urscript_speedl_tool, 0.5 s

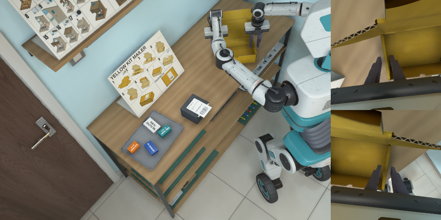R 331 1327 1278, 0 100 0, 100 0 -1, 31. L 105 1327 1277, -1 100 0, 100 1 0, 28. Base. Camera 1400, -13 83 54, 99 15 0

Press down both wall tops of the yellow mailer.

speedl(in_tool([0.000, -0.040, -0.006, 0.00, 0.00, 0.00]), a=5) # right
rq_move(194) # right
speedl(in_tool([0.000, 0.040, -0.005, 0.00, 0.00, 0.00]), a=5) # left
rq_move(194) # left
set_base([0.000, 0.000, 0.000])
